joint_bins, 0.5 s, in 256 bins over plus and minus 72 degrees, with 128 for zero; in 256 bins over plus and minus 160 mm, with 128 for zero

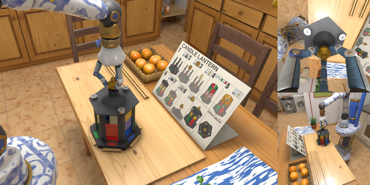R joints -29 17 -42 100 13 67 30, 483 -43 267, 0 0 -100, 68 -73 0, 33, tips 0 -24 145, 21 12 145, -21 13 145. Torso joints 498. Base. Camera -13 -537 763, 63 48 -61, 62 -78 3

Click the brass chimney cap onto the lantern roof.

129 129 129 130 129 125 127 32 128 128 128 128 128 128 128 128 128 128 128 128 128
